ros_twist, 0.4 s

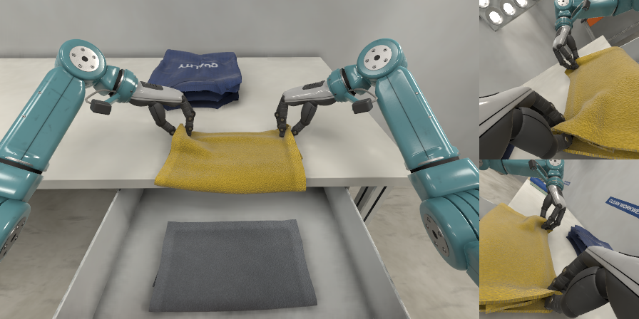R 714 -108 828, 0 23 -97, 47 86 20, 1, tips 15 35 125, 22 50 126, 3 51 126. L 711 136 828, 1 -23 -97, -50 84 -20, 3, tips 16 -39 123, 22 -58 125, 4 -57 125. Base. Head 0 41. Camera 267 0 1134, 75 0 -66, 0 -100 0

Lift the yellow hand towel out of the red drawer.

right_twist: {linear: {x: -0.004, y: -0.018, z: 0.000}, angular: {x: 0.00, y: -0.02, z: 0.00}}
right_gripper: {position: 0.002}
right_thumb: {thumb_x: -0.005, thumb_y: -0.042, thumb_z: 0.014}
right_index: {index_x: 0.004, index_y: 0.043, index_z: 0.010}
right_middle: {middle_x: 0.000, middle_y: 0.025, middle_z: 0.005}
left_twist: {linear: {x: -0.005, y: 0.018, z: 0.001}, angular: {x: 0.00, y: -0.04, z: 0.00}}
left_gripper: {position: 0.014}
left_thumb: {thumb_x: -0.003, thumb_y: 0.044, thumb_z: 0.013}
left_index: {index_x: 0.001, index_y: -0.034, index_z: 0.008}
left_middle: {middle_x: 0.000, middle_y: -0.020, middle_z: 0.007}
cmd_vel: {linear: {x: 0.000, y: 0.000}, angular: {z: 0.000}}
head: {pan: 0.00, tilt: 0.00}
